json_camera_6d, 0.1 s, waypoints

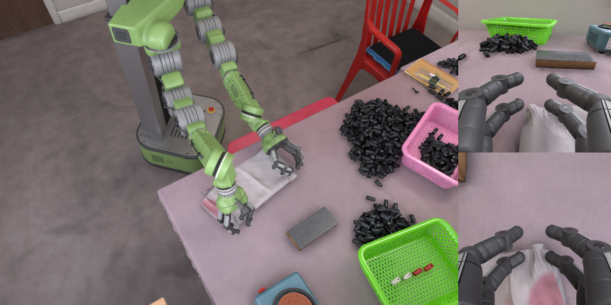R 32 226 1096, 24 77 59, -81 49 -32, 26, tips 18 -21 146, 18 21 147, -18 21 147, -18 -21 147. L 226 52 1203, 57 78 -26, -81 49 -32, 26, tips 18 21 147, 18 -21 147, -18 -21 146, -18 21 146. Camera 1087, 0 -55 -84
{"right": {"position": [0.032, 0.226, 1.096], "rotation": [0.538, 0.401, -0.742, -0.810, 0.491, -0.322], "gripper": 0.026, "thumb": [0.018, -0.021, 0.146], "index": [0.018, 0.021, 0.147], "middle": [-0.018, 0.021, 0.147], "ring": [-0.018, -0.021, 0.147]}, "left": {"position": [0.226, 0.052, 1.203], "rotation": [0.123, -0.394, -0.911, -0.812, 0.488, -0.321], "gripper": 0.026, "thumb": [0.018, 0.021, 0.147], "index": [0.018, -0.021, 0.147], "middle": [-0.018, -0.021, 0.146], "ring": [-0.018, 0.021, 0.146]}}

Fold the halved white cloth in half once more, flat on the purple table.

{"right": {"position": [0.017, 0.212, 1.085], "rotation": [0.540, 0.390, -0.746, -0.809, 0.487, -0.331], "gripper": 0.027, "thumb": [0.018, -0.021, 0.146], "index": [0.018, 0.021, 0.147], "middle": [-0.018, 0.021, 0.147], "ring": [-0.018, -0.021, 0.147]}, "left": {"position": [0.224, 0.030, 1.199], "rotation": [0.125, -0.394, -0.910, -0.808, 0.492, -0.324], "gripper": 0.027, "thumb": [0.018, 0.021, 0.147], "index": [0.018, -0.021, 0.147], "middle": [-0.018, -0.021, 0.146], "ring": [-0.018, 0.021, 0.146]}}
